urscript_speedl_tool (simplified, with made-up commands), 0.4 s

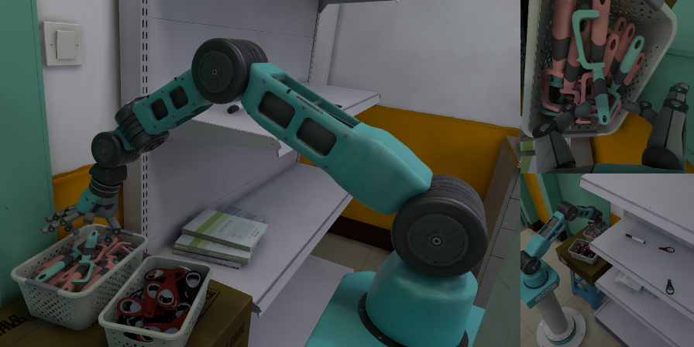R -336 456 746, -32 95 2, -93 -31 -18, 37, tips 0 -26 108, 19 83 111, 0 25 109, -19 86 108. Camera 1299, 3 34 94, 100 -10 0

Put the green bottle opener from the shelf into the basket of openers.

speedl(in_tool([-0.053, -0.009, -0.173, -0.15, -0.16, 0.37]), a=5)
rq_move(162)
set_thumb([0.000, 0.000, 0.000])
set_index([0.000, 0.000, 0.000])
set_middle([0.000, 0.000, 0.000])
set_ring([0.000, 0.000, 0.000])
